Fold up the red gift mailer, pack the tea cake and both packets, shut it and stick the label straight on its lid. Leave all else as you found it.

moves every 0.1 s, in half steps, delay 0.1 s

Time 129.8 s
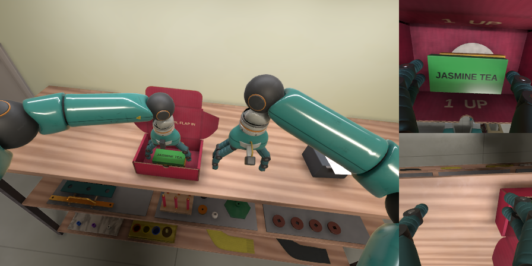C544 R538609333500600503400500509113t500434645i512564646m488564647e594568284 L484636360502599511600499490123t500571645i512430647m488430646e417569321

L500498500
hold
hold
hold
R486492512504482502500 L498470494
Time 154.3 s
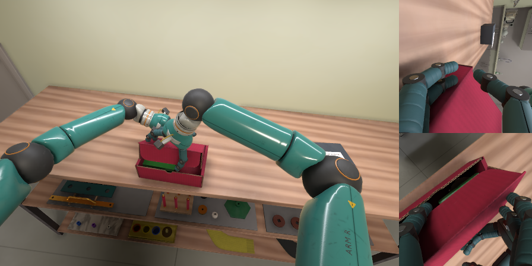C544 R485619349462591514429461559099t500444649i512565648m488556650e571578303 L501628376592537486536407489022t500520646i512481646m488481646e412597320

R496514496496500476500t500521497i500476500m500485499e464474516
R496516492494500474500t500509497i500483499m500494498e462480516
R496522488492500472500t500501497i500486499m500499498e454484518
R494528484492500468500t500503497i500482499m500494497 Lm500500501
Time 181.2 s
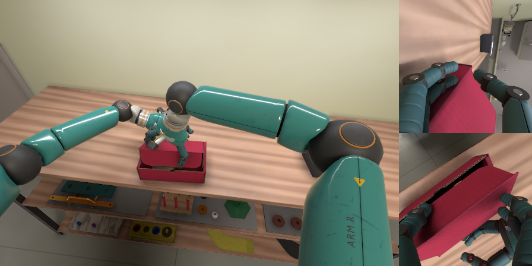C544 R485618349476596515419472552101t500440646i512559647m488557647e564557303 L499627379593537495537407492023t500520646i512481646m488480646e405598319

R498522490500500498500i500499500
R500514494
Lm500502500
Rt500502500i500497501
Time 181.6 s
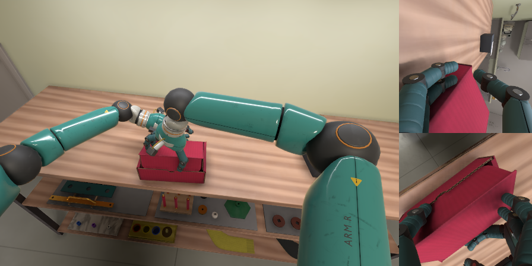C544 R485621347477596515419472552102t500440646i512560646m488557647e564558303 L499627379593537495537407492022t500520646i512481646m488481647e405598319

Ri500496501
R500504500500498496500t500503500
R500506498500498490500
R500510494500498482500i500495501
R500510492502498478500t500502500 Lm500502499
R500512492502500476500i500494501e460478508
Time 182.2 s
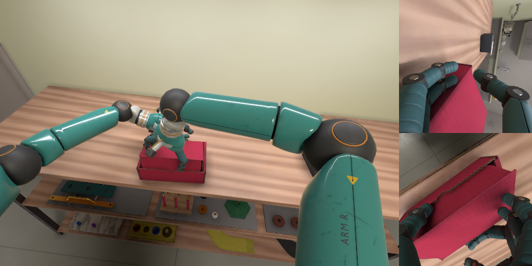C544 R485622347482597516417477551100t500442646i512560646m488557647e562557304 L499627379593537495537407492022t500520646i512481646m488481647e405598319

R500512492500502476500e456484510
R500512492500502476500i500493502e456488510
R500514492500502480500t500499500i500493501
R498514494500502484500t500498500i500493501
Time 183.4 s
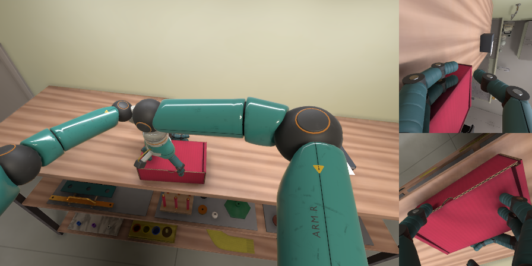C544 R485627344505598518415495553099t500441646i512557646m488557647e550554307 L499627378593537495537407492022t500520646i512481646m488481647e405598319

R536428486498496498500 L462426500500500502500m500499500e456452502
R554420474498488498500i500501500 L442424480502500508500e424440493
R572446458496480498500i500504500 L428454454502500518500
R584472451494476498500i500505499e588484455 L420480439504498532500
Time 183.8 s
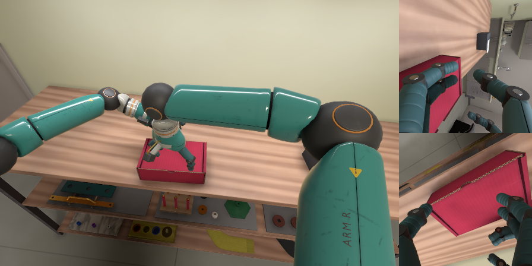C544 R494614340505598517412496547098t500441646i512554647m488557647e557548303 L489615375591541496541409492022t500520646i512481646m488481647e396590318

R590488447494474498500e592488447 L420490431506496542500
R594498441494472498500e592500441 L421496425506498546500
R594502439494472498500e592510435 L419498425506498548500
R594500441492472498500e589510427 L418498427506498550500
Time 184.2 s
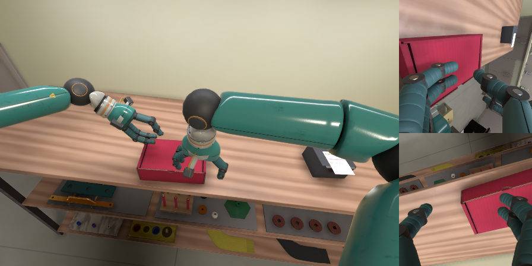C544 R514612328502599515404498529100t500441646i512558646m488557647e578546292 L472613361574567500567426490022t500520646i512481646m488481647e376573310

R590500445494474498500e579508423 L420496427506498550500
R574500455494478498500 L421498425506498550500
R554500466496484498500 L420498427506498550500
R528500482498492498500 L420500429506498550500
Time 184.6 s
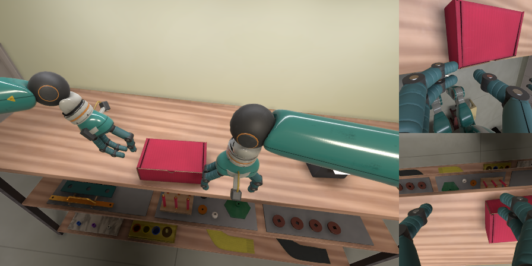C544 R532612317501599511401499511100t500441646i512558646m488557647e595548276 L454613345546589506589455490022t500520646i512481646m488481647e367558301

L420500427506498552500
L419500425504496552500
R500500502 L424500431504496548500
L452500458504498532500
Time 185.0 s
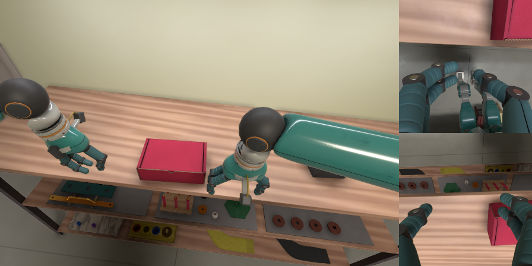C544 R534612316501599511400500509100t500441646i512558646m488557647e598549272 L436613329511599510599490492022t500520646i512481646m488481647e362551294

hold
hold
L502500500
hold
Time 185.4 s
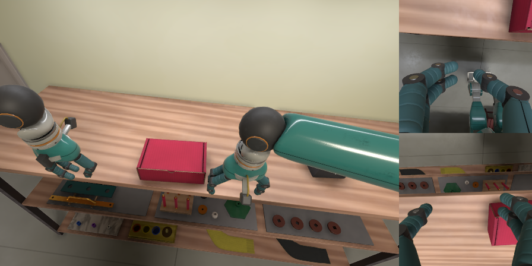C544 R534612316501599511400500509100t500441646i512558646m488557647e598549272 L432613325501599511600500492022t500520646i512481646m488481647e362550292

hold
B500501496
B499504485
B497509469
B495513454
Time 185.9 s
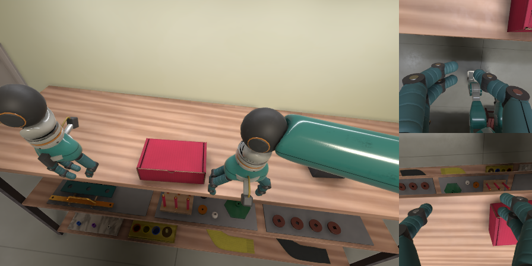C544 R535612315501599511401500511100t500441646i512558646m488557647e598549270 L433613326501599511600500490022t500520646i512481646m488481647e363550294

B494516443
B494519434
B494520430
B494520430
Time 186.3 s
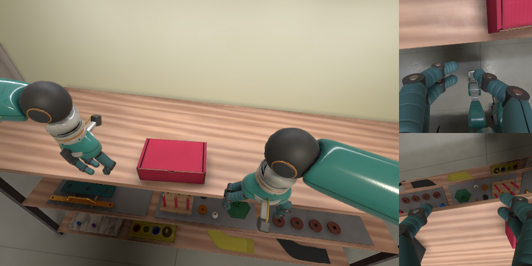C544 R544612302503599511404500527100t500441646i512558646m488557647e599549247 L445613329503599510597500474022t500520646i512481646m488481647e370550310

B495519435
B495517442
B496513454
B497509468
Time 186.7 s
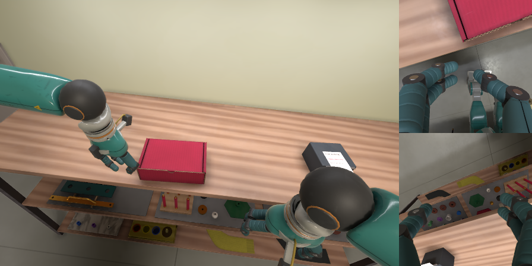C544 R552612285505599510411500545100t500441646i512558646m488557647e595549221 L460613331505599510590500456022t500520646i512481646m488481647e383550327

B499504484
hold
hold
hold
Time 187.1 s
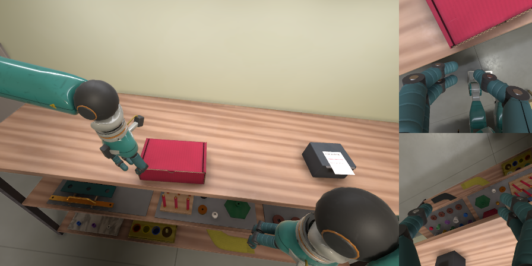C544 R554612280506599509414500551100t500441646i512558646m488557647e593549213 L465613331506599509587500450022t500520646i512481646m488481647e388550332

hold
R542500528512514508500t500503500i500498500m500499500 L504502518
R588502559524530518500t500511500i500489500m500491500 L510504534
R610506569530536522500t500513500i500487500m500489500 L514504540
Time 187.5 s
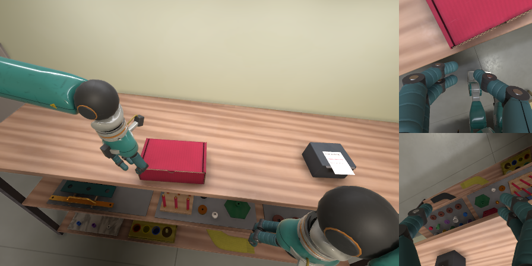C544 R556612282504599512416497553099t500441646i512558646m488557647e593550212 L465613333506599509587500451022t500520646i512481646m488481647e388550332

R608506569532536522500i500487500m500489500 L514502540500498500500
R604504569532536520500t500505500i500488500m500489500e506518476 L512504542498492496500
R604502569530536520500t500503500i500488500m500489500e504514494 L512504542494486492500
R604504569530536520500t500504500i500488500m500488500e504514502 L512504542492482490500
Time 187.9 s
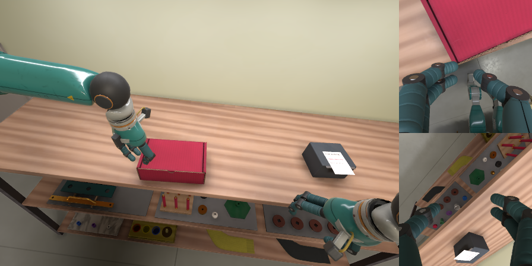C544 R579613298494594534435470570073t500454646i512543646m488545647e595555205 L468614342506599509588498453022t500520646i512481646m488481647e390552333

R604506571532536522500t500507500i500488500m500488500 L512504542492478490500
R602504571532536522500t500509500i500488500m500488500 L512504542492476490500
R602504571532536520500t500511500i500489500m500487500 L510502542492476488500
R602504571532536520500t500512500i500495500m500494500 L510504540490476488500
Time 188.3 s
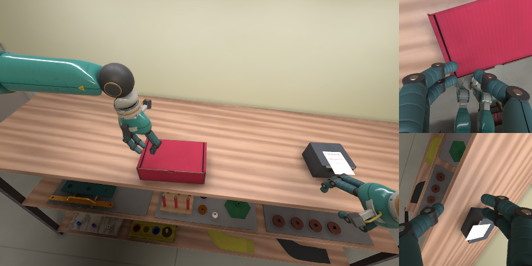C544 R601613313491583555462446575053t500460646i512529646m488531647e596560207 L470615351513599504594489467022t500520646i512481646m488481647e390554334

R600506571532536520500t500512500i500496500m500494500 L510504542490476488500
R592506567528534520500t500503500i500499500m500498500e498534552 L512504542492476488500
R580506559524530516500t500507498i500491498m500490498 L512502540492478490500t500496500i500504500m500505500
R550502538518520510500t500504500i500499500m500498500 L510502532492482492500t500495500i500505500
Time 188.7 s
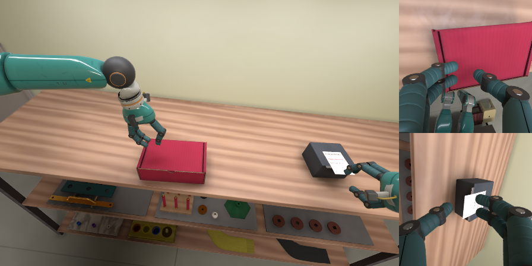C544 R623614328497568573491427568033t500473646i512522646m488523647e597567217 L473616360521598500597479486022t500520646i512481646m488481647e390556335

R522502518510510506500t500507498i500496499m500495498 L506502522496488494500t500495500m500505500
R506500506t500515496i500491498m500491497 L502500510498494496500t500495500i500505500m500505500
Rt500501501i500502501m500503501 Lt500493497i500505498m500506498e500492498
Rt500497502 Lt500498500i500502500m500503500
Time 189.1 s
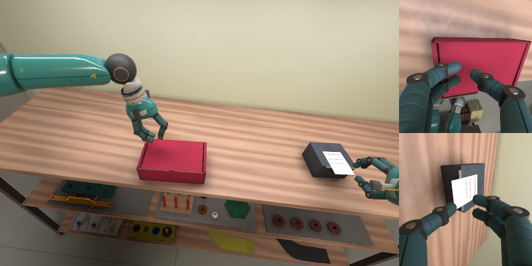C544 R630614334501562579501421562018t500481644i512517645m488516645e596571221 L474616365526597499597474496012t500515646i512486647m488486647e391557335

Rm500507502 Lt500495498i500504499m500505498
R500500500 L500502500t500501501i500500501m500499501
hold
R500512502508500500500 Lm500498501
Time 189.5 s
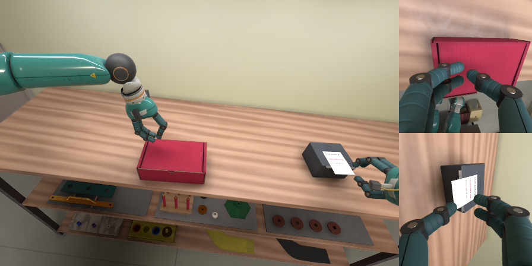C544 R630614334501562579501421562025t500478645i512520647m488521647e596571221 L474616365526597499596474496003t500510644i512490646m488491646e391556335

R500534504522500500500
R502552504532500500500
R502554506536500498500
R504546512532500498500
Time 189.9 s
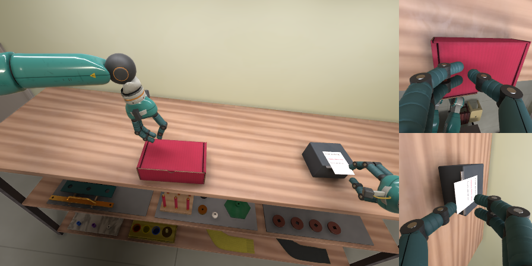C544 R630620335501550586501414550026t500478646i512521647m488521647e597579218 L474616365526597499596474496006t500512645i512489646m488489647e391556335

R504536522522500500500
R504522528512500500500t500505500i500495500m500495500e486560524
R500510528
R500504522t500505500i500495500m500494500
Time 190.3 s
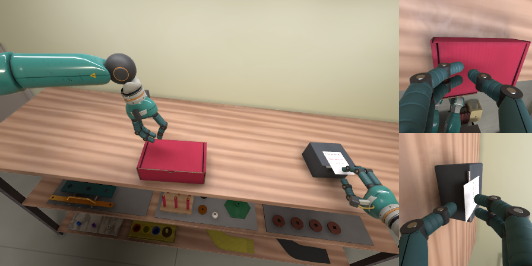C544 R631627339501535594500406535024t500479646i512520647m488520647e596595219 L474616365526597499596474496006t500512645i512489646m488489647e391556335

R500498516t500505500i500495500m500494500
R502502508t500505500i500495500m500494500
R500500504t500505500i500495500m500494500
Rt500505500i500494500m500494500
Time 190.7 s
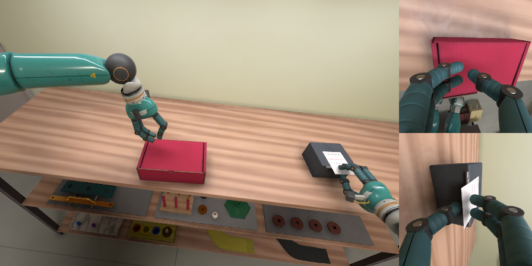C544 R631628342501535594500406535011t500486646i512514647m488513647e594597223 L474616365526597499596474496006t500512645i512489646m488489647e391556335

Rt500505500i500494500m500494500
Rt500505500i500494500m500494500
Rt500501499i500499499m500498499
Rt500505497i500496497m500495497
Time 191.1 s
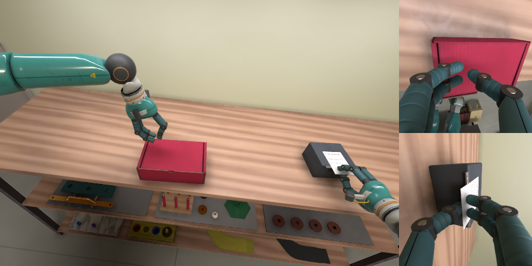C544 R631627343501535594500406535001t500490646i512508647m488508648e594597223 L474616365526597499596474496006t500512645i512489646m488489647e391556335

Rt500510495i500492496m500492496
Rt500512494i500490496m500490495
R500500500
R500494500500500500500m500489495
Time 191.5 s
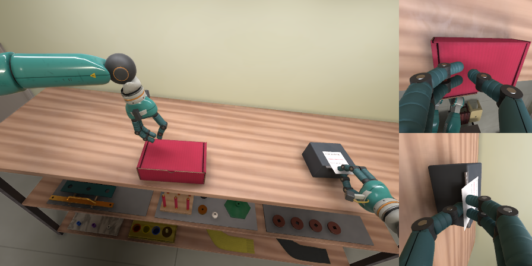C544 R631627343501534594500406534000t500492645i512508646m488508647e594597223 L474616365526597499596474496006t500512645i512489646m488489647e391556335

R500482500
R500468498m500490496
R500454494
R500448490t500509496
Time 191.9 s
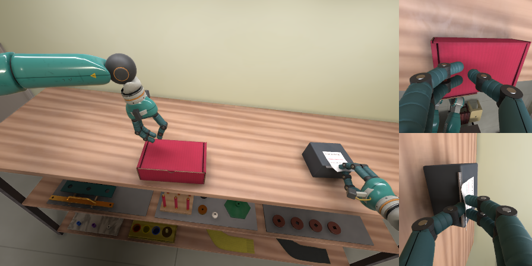C544 R631624343501534594500406534000t500493644i512506646m488506646e595595223 L474616365526597499596474496006t500512645i512489646m488489647e391556335

R500450486
R500456484i500491496
R500462486m500492496
R500474490
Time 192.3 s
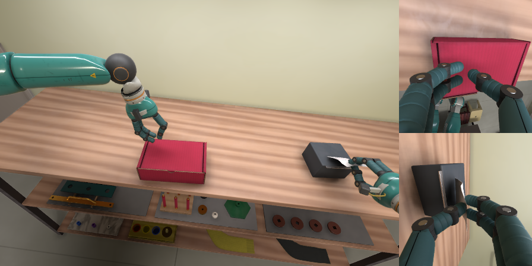C544 R631613340501534594500406534000t500493644i512506646m488506646e597588219 L474616365526597499596474496006t500512645i512489646m488489647e391556335

hold
hold
hold
hold
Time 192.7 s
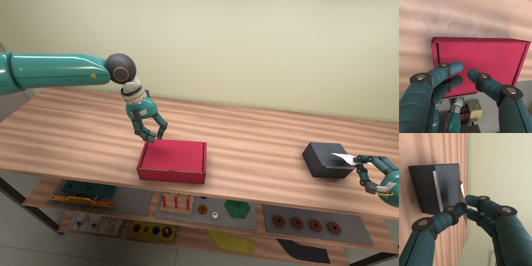C544 R631610339501534594500406534000t500493644i512506646m488505646e597586217 L474616365526597499596474496006t500512645i512489646m488489647e391556335

Re498518500
Re498528502
R500502500e496534500
Re494534500
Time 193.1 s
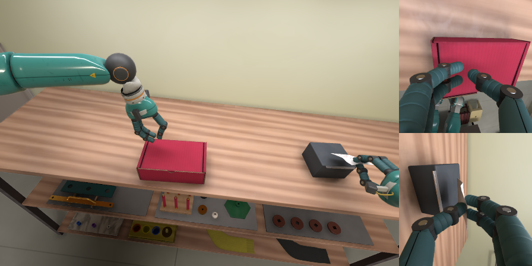C544 R631610339501534594500406534000t500493644i512506646m488505646e597589217 L474616365526597499596474496006t500512645i512489646m488489647e391556335

Re492536502
Re492536506
Re490536506
Re490536510
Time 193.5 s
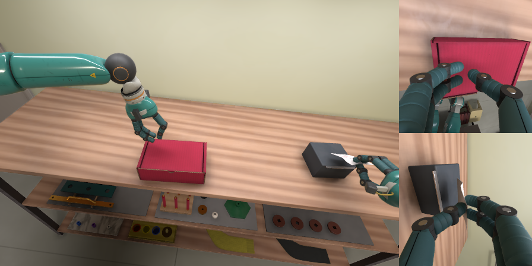C544 R631610339501534594500406534000t500493644i512506646m488505646e596596218 L474616365526597499596474496006t500512645i512489646m488489647e391556335

Re488536512
R500502500500502500500e486538516
Re484538516
R468500502
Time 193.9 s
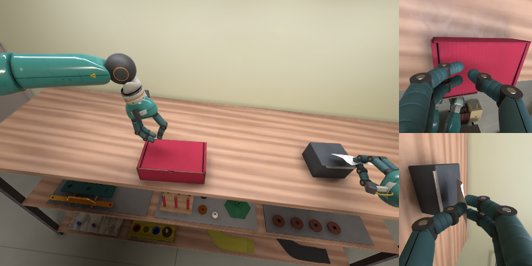C544 R631610339501534594500406534000t500493644i512506646m488505646e593604221 L474616365526597499596474496006t500512645i512489646m488489647e391556335

R424498505e498522474
R396492505498500500500e502514466
R388494507
R388496507498502500500
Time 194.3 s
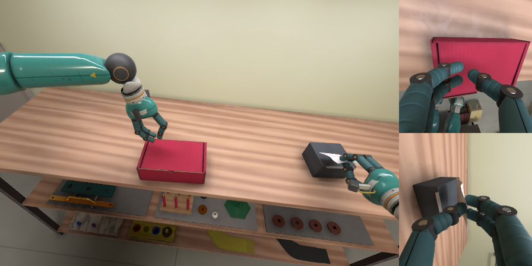C544 R617609340502535594500406535000t500493644i512506646m488505646e592609217 L474616365526597499596474496006t500512645i512489646m488489647e391556335

R390494507
R390496507
R390496507498500502500
R390494507
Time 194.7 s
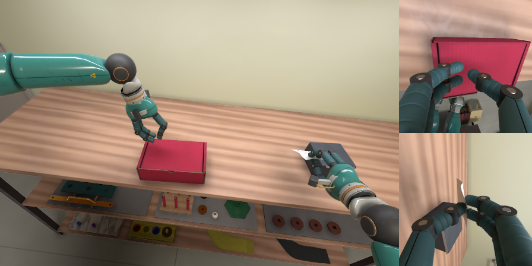C544 R593609341502536593500407536000t500493644i512506646m488505646e591613216 L474616365526597499596474496006t500512645i512489646m488489647e391556335

R390494507
R388494507498500500500
R390494507
R390494507498500500500t500508496i500490495
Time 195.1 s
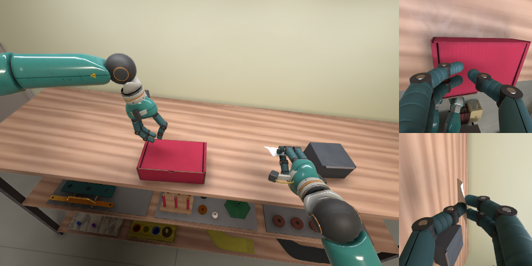C544 R569608342503537593501407537000t500493644i512506646m488505646e586619224 L474616365526597499597474496006t500512645i512489646m488489647e391556335

R390496507
R388496507498500502500
R388496507498502500500
R390496507498502500500
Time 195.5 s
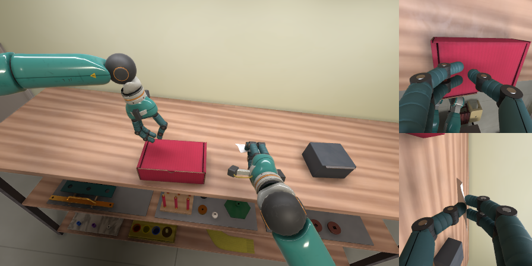C544 R545607344503539592501408539000t500493644i512506646m488505646e578623236 L474616365526597499597474496006t500512645i512489646m488489647e391556335

R388496507498500500500
R390498507498500500500
R388502507498500500500e436498562
R390514507
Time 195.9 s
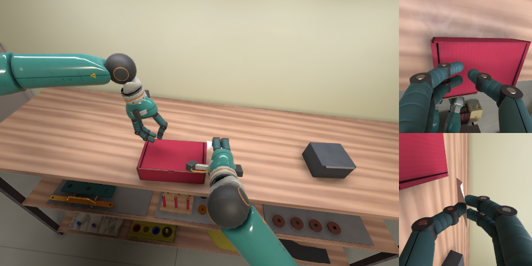C544 R521606345504540592501408540000t500493644i512506646m488505646e565626251 L474616365526597499597474496006t500512645i512489646m488489647e391556335

R396526507
R402542505
R412554505
R440544504e462516506
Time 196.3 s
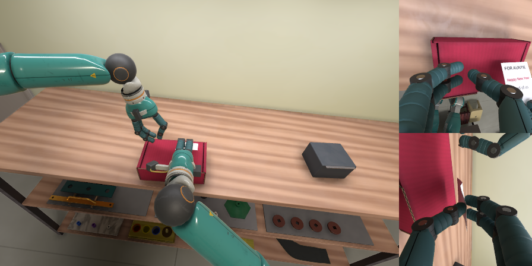C544 R499612346504540591501409540000t500493644i512506646m488505646e550628260 L474616365526597499597474496006t500512645i512489646m488489647e391556335

R474520500
hold
hold
R502508502498500506500 L514504500502498506500
